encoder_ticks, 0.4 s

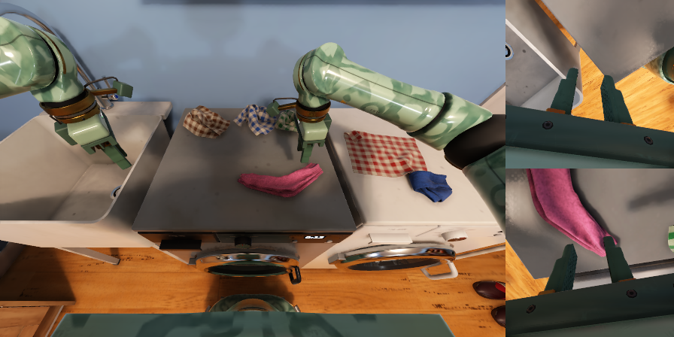R joints 91 30 -75 100 133 -135 28, 496 -139 956, -1 -9 -100, 100 2 -1, 35. L joints 112 66 -91 118 138 -118 39, 434 308 1000, -1 -1 -100, -79 -62 1, 30. Torso joints 268. Base. Head 0 52. Camera 171 0 1296, 62 0 -79, 0 -100 0
3088,2390,1193,3190,3563,507,2362,35,3317,2803,1011,3386,3621,708,2497,30,268,0,0,2048,2049,2636

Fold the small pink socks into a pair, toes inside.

3166,2232,1077,3101,3609,527,2560,38,3315,2803,1011,3386,3618,710,2495,30,269,0,0,2048,2051,2636
